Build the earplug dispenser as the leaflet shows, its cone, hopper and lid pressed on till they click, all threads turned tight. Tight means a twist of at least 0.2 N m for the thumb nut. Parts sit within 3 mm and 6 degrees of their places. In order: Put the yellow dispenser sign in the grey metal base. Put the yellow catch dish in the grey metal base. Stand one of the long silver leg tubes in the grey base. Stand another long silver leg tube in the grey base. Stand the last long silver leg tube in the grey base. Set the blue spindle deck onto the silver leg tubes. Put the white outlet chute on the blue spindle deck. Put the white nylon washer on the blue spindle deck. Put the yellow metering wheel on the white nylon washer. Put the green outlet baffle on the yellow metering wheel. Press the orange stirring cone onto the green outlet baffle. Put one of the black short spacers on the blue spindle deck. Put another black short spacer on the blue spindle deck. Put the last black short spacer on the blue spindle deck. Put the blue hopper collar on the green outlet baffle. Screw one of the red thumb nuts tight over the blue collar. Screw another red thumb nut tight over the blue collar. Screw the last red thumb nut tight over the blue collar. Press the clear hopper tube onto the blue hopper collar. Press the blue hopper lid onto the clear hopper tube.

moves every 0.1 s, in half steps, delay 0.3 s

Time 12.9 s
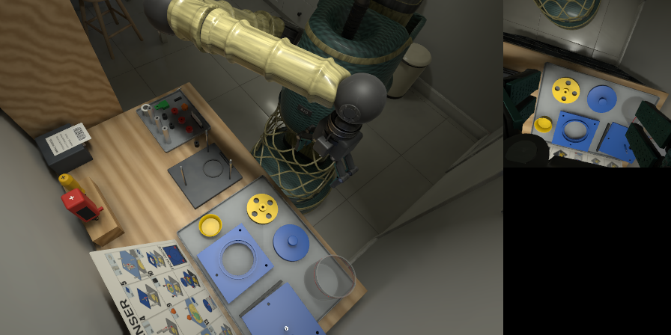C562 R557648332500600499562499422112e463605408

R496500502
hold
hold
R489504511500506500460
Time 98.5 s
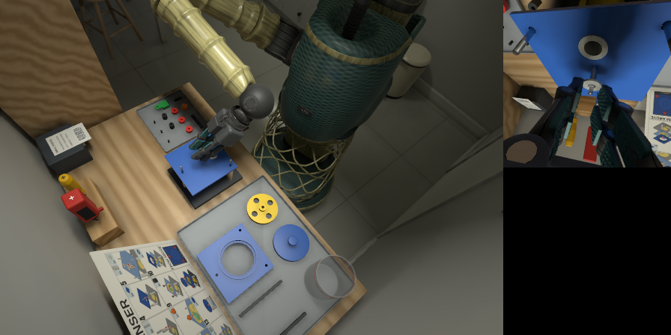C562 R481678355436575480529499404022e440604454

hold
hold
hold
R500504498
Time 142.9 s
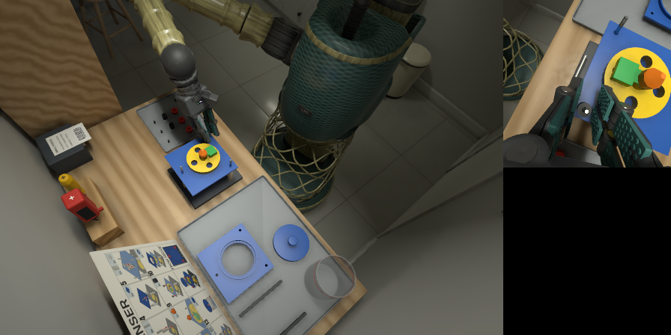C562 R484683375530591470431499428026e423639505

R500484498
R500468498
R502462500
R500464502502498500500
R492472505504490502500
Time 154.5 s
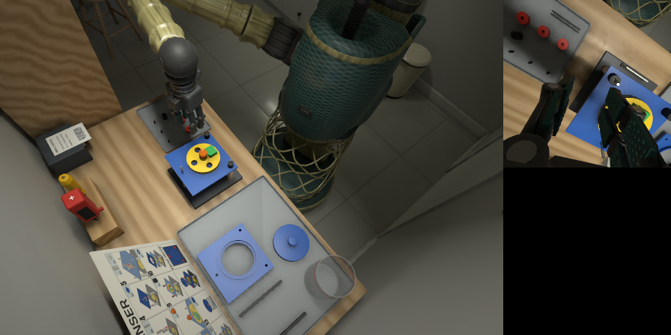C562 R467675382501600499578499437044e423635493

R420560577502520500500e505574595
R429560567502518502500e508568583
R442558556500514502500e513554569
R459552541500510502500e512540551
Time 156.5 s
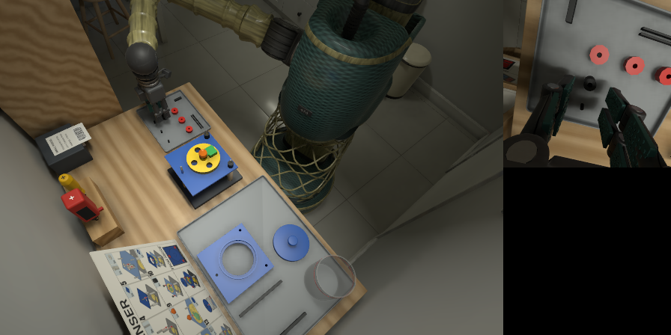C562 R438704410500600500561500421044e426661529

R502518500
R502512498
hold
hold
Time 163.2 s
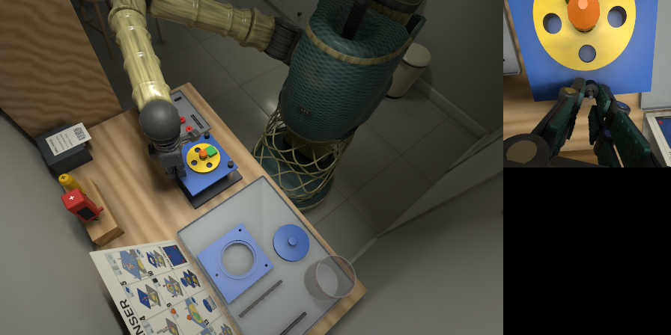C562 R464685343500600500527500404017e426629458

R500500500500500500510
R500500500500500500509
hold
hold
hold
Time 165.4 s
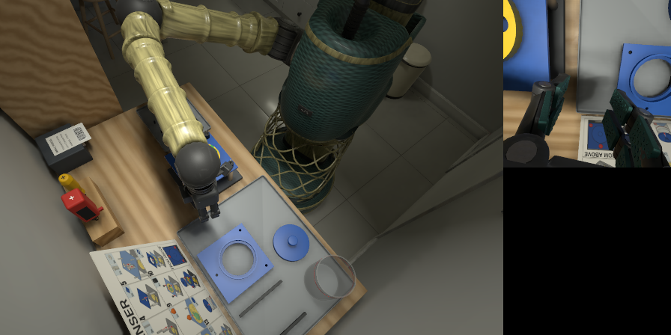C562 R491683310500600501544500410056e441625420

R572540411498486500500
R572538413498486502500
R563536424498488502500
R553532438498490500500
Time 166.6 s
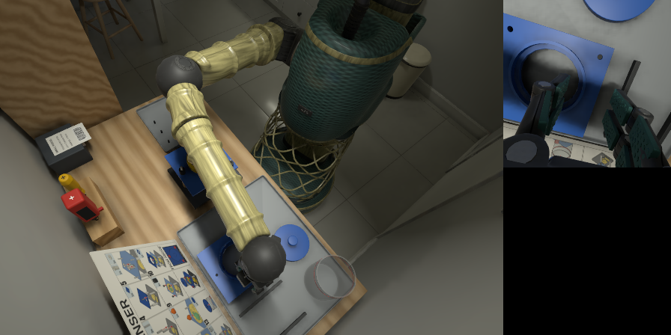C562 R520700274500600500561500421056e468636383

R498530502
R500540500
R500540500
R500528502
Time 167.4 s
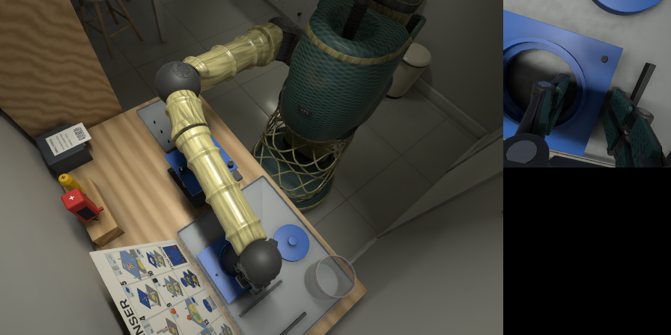C562 R520710274500600500561500421056e467641382

R502498500500500500460
R502498500500500500460
R500500500500500500460
hold
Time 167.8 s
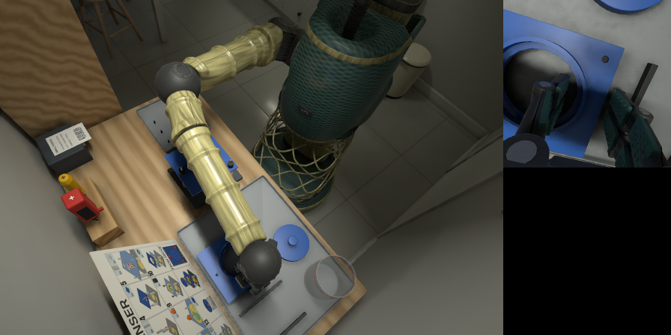C562 R520710274500600500561500421040e467641382

R500500500
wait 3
R500484500
R500464504
R490446523
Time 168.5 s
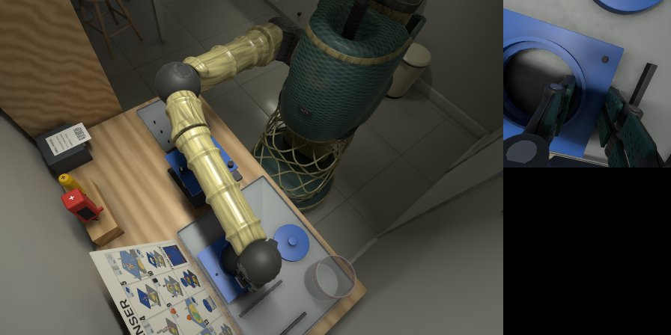C562 R520710274500600500561500421039e467641382

R481436547
R471430568
R466426582
R464424586
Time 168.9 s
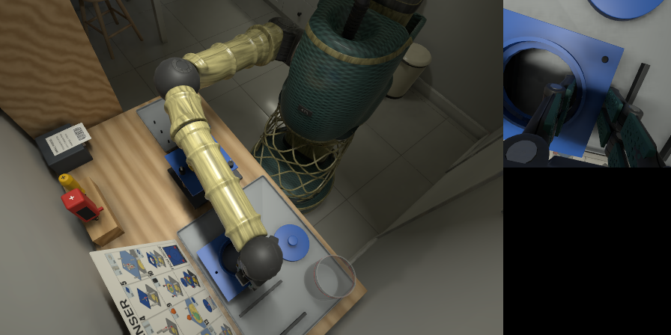C562 R519702278500600500561500421039e463635387

R464422588
R464426588
R464430588502498500500
R466438588
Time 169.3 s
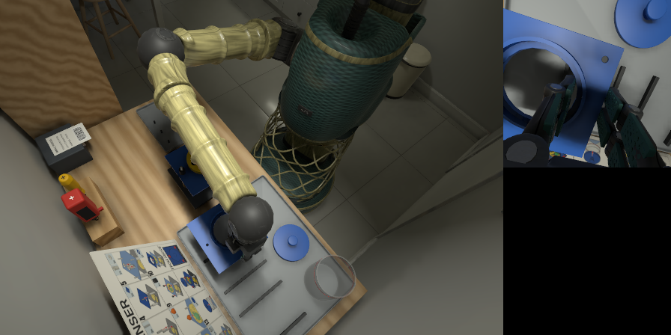C562 R511686295500600499561499421039e452626404

R464448588
R464464586
R464478586
R464494588
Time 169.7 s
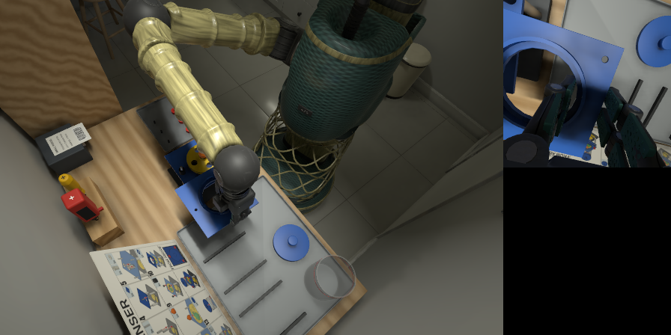C562 R503672314500600499562499421039e443620422

R466506586
R471514574
R476520556
R486526529
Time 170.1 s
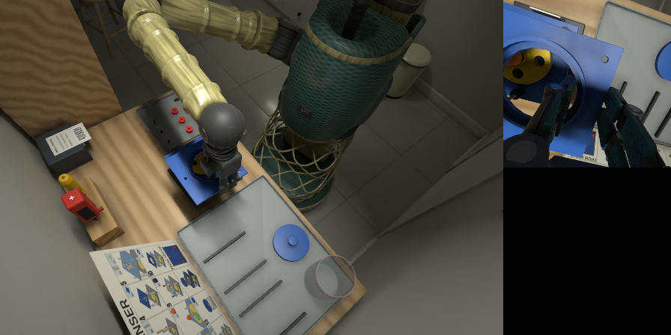C562 R496668334500600499562499421039e435620441

R495528510
R502524500
R502518500
R502510500
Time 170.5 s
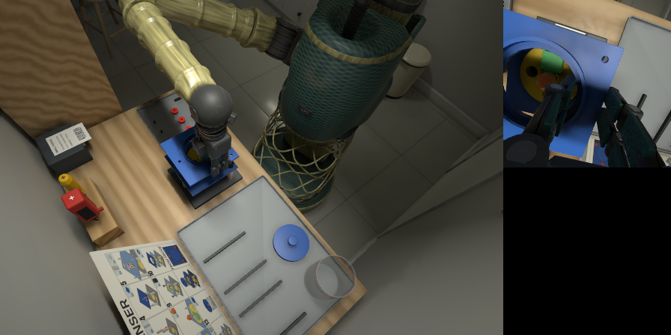C562 R491673344500600499562499421039e431623448

hold
hold
hold
R500500500
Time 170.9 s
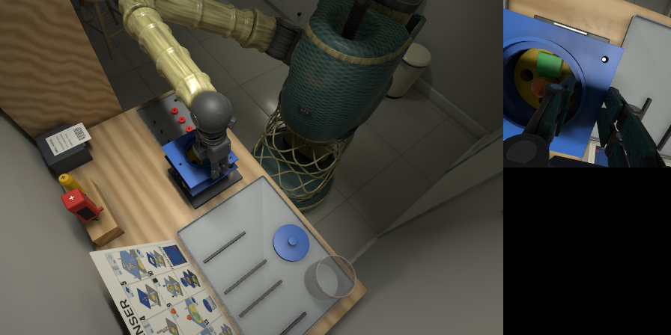C562 R491677344500600500562500421039e430624448

R500502498
R500506498
R502508498502498502500
R502510500
R502510500500500500500
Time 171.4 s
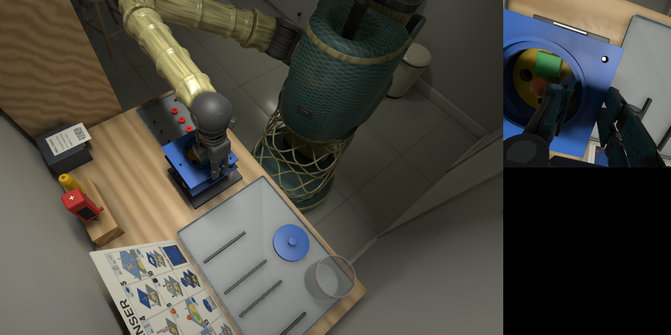C562 R491677343500600500562500421039e430624448

R500510500
R500510500
R502510500
R502510500
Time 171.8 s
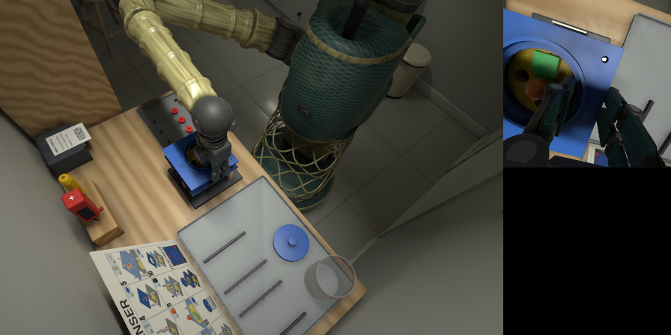C562 R491680343500600500562500422039e430625447

R500506500
R500502500
hold
hold
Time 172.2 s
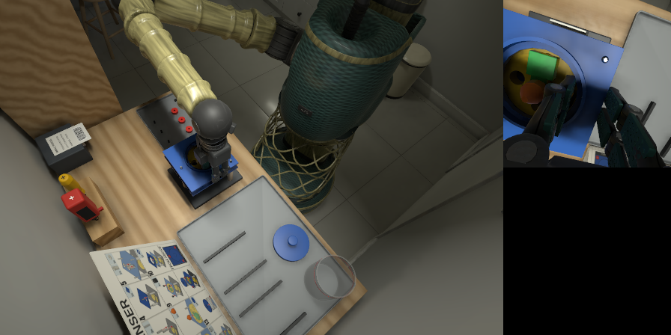C562 R491682343500600500562500422039e430626447

R502500500500500500511
hold
hold
hold
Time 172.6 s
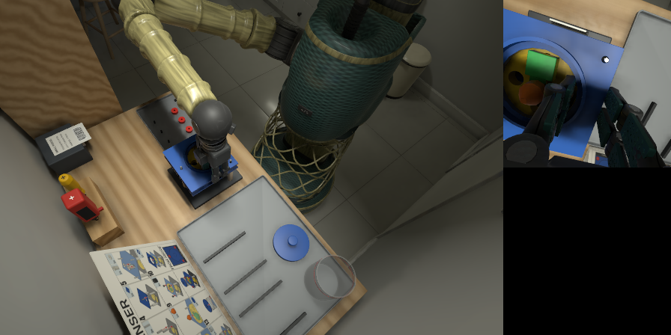C562 R491683343500600500562500422042e430626447

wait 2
R500480500
R500460502
R495448512e501488514
R488448523500500500494
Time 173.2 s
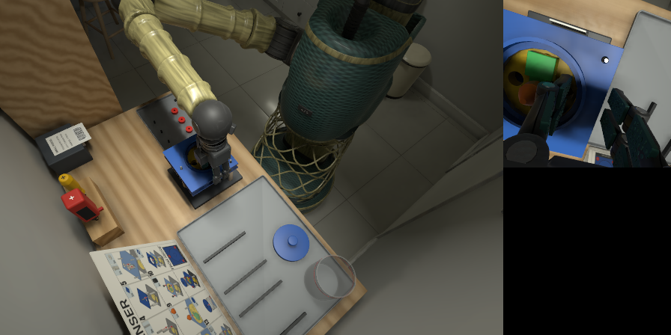C562 R491682343500600500562500422050e430625447

R479454539
R474464552
R469476568
R462488580
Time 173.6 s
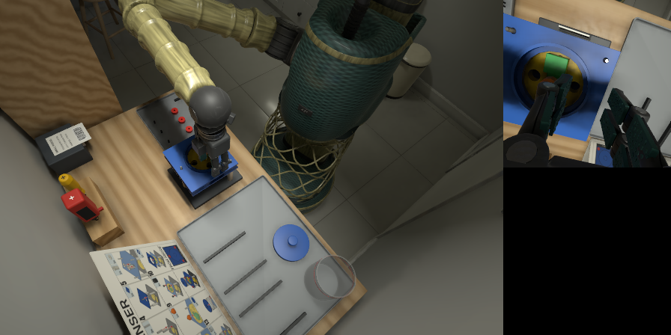C562 R490671347500600500562500422044e430623453

R460502583
R460512583502502500500
R460524583
R460536583
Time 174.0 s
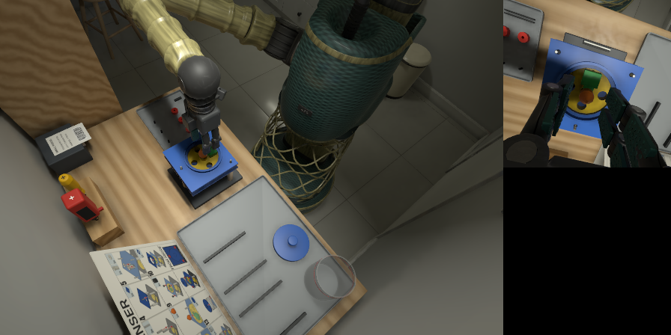C562 R482667363500600499562499422044e426625471

R460552583e486558591
R460566579e488566591
R465580570
R472586558
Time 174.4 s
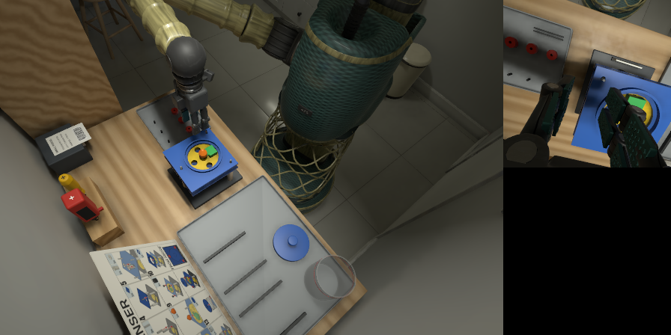C562 R473673381500600500561500421044e422635492

R481586543
R488580529
R495566516
R498546504
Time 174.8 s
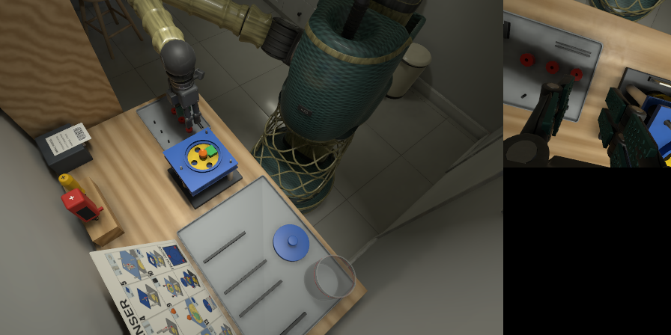C562 R466691396500600500562500421044e422648508

R502524500
hold
hold
hold
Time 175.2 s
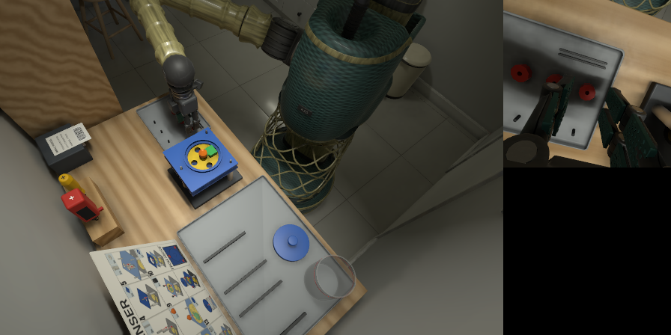C562 R464704399500600500562500421044e421653511

R500508498500502500492
R500516498
R500520500500500500500
R500520500
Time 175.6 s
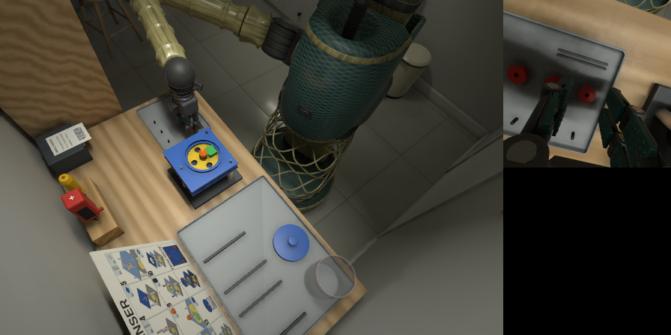C562 R465705399500600500561500421044e421653511

R500518500
R502512498
R502506500
hold
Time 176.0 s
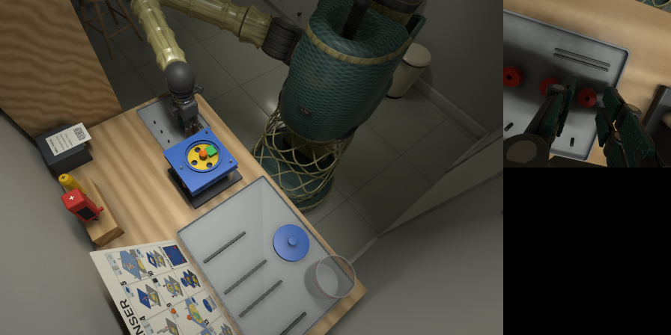C562 R464709399500600500561500421036e421654511

hold
R500498498500500500477
hold
hold
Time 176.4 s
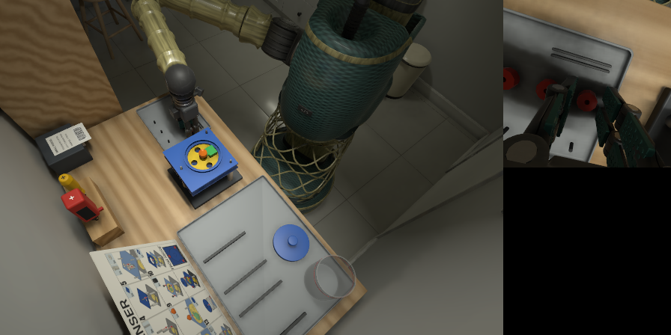C562 R464711399500600500561500421036e421654511

R502500500
hold
R502500500500500500492
hold
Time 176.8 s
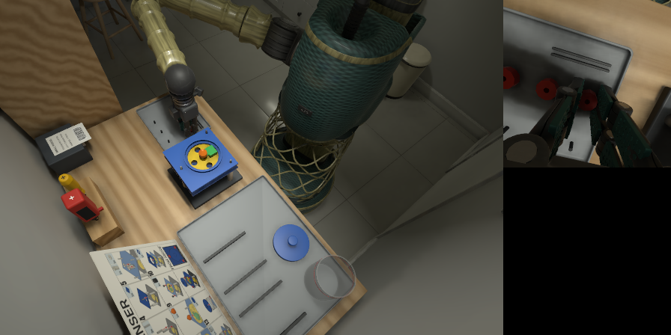C562 R464711399500600500561500421020e421654511

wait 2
R500476500e500500500
R502450498
R509426489500494500500
R518410477500490500500
R529400464500484500500
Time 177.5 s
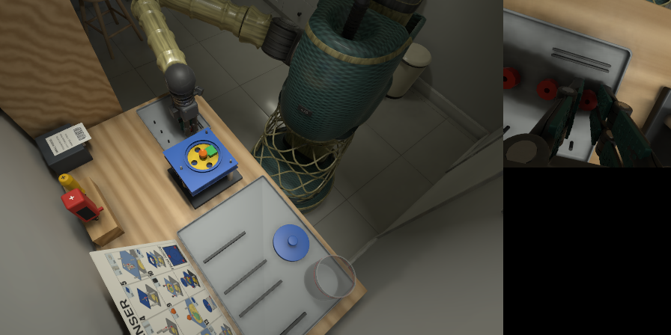C562 R464707399500600500561500421020e421653511

R539398455500478500500
R548408441500472500500e504440416
R555422432500470500500e507444402
R559444426500468500500e509450400
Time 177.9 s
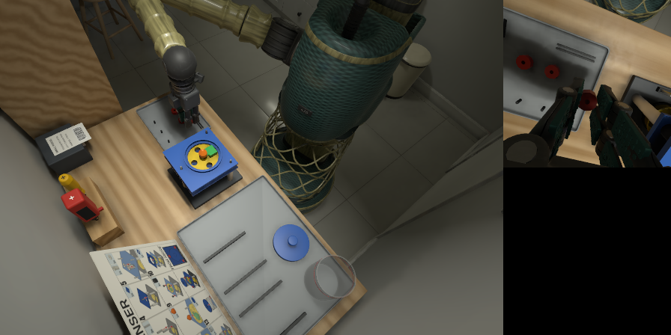C562 R469687393500600499568499427020e422642501

R559462428500466500500e511460403
R559478428500466500500
R557490428500466500500
R557498428498466500500
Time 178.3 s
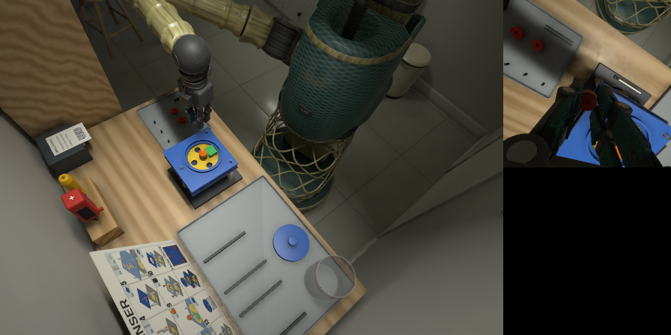C562 R481672378500600500584500445020e424631480

R559504430498466498500
R550510439498472498500
R540514449498478500500
R531514462498482500500
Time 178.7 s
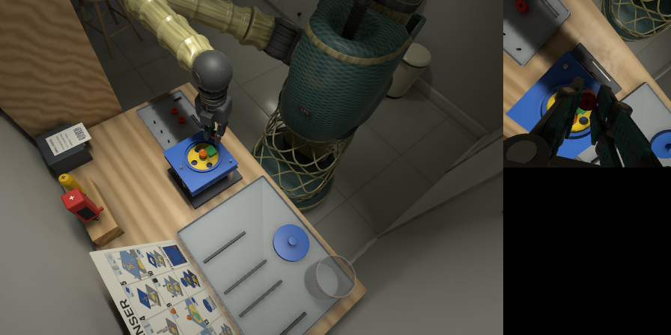C562 R494669362500600500595500469020e427625459

R522514473500486500500
R511514487
R502512496
hold
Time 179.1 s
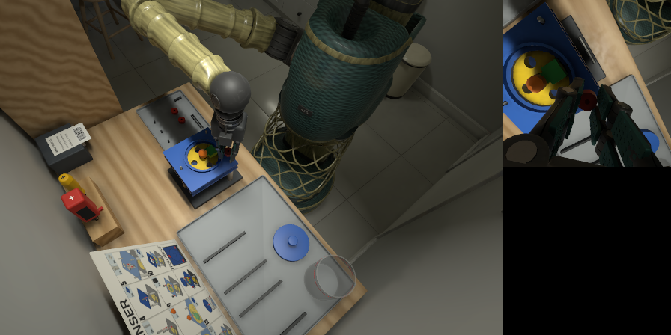C562 R502672352500600500599500485020e430625447

hold
hold
R502502500
R502506500
